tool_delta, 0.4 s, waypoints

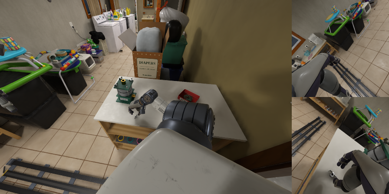R -78 602 419, 0 100 1, -96 0 27, 36, tips 15 21 124, 24 72 126, 6 72 125, -10 41 66, -21 39 59. L -487 255 225, 0 100 0, 85 0 -52, 96, tips 15 12 123, 21 -106 124, 4 -106 125, -13 -107 122, -28 -104 102. Base. Head -58 46. Camera 661, 0 72 70, 100 0 0

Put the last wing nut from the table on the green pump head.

R500501511500500500493t500504500i500494500m500495500r500500500l500500500 L500500501 B500500500
